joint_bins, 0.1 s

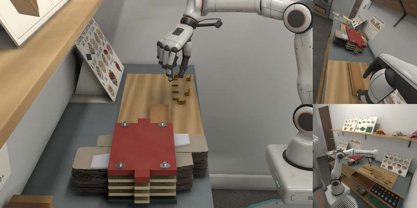R joints 38 9 89 12 99 -124, 547 -184 158, 7 6 -100, 64 76 9, 27, tips 21 30 176, 22 96 178, 9 62 104, -14 57 93, -30 56 83. Torso joints 273. Base. Camera 622 1372 759, 0 -91 -42, -100 0 1

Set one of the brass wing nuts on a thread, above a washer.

133 135 128 129 128 116 44 128 128 128 128 128 128 128 128 128 128 128 128 128 128 128 128 128 128 128
